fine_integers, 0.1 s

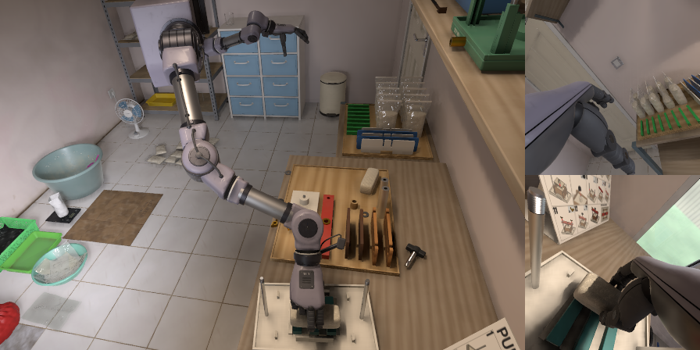R 286 -799 84, 0 0 -100, -21 -98 0, 41, tips 15 19 124, 23 75 125, 5 75 125, -12 43 56, -28 40 51. L 499 380 347, 43 0 -90, -90 0 -43, 96, tips 15 12 123, 26 -105 124, 5 -106 125, -16 -106 122, -40 -102 103. Base. Camera 163 -1252 872, 6 79 -61, 99 -13 -8
28584,-79889,8396,31209,-3328,-73,4099,1508,1875,12423,2299,7475,12539,500,7474,12482,-1176,4264,5557,-2773,4010,5085,49879,38025,34725,-19747,19794,-4394,9600,1502,1199,12308,2592,-10543,12444,500,-10620,12530,-1612,-10633,12168,-3972,-10203,10318,0,0,0

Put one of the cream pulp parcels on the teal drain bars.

28528,-79742,7997,31206,-3319,-75,2648,1759,4714,11659,2209,5980,12231,500,6245,12092,-1165,4269,5550,-2742,3977,5106,49887,38004,34722,-19748,19795,-4397,9600,1500,1195,12310,2592,-10540,12445,500,-10616,12531,-1611,-10633,12168,-3972,-10201,10319,-16,-1,0
